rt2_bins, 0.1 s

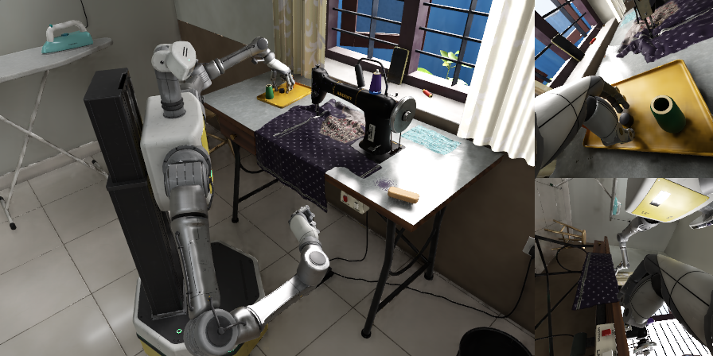R 432 -176 718, 62 73 -29, -59 68 44, 0, tips 22 48 87, 19 52 135, 6 47 80, -11 44 71. L 515 685 780, 1 -1 -100, -87 49 -1, 42, tips 14 -22 134, 26 -80 136, 7 -80 136, -11 -43 71. Base. Camera 165 -1117 1607, 11 79 -60, 98 -17 -5

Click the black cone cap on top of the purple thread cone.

0 128 128 128 128 128 128 255 128 128 128 128 128 128 128 128 128 128 128 128 128 128 128 128 128 128 178 128 127 128 128 130 128 128 130 128 128 128 128 128 128 128
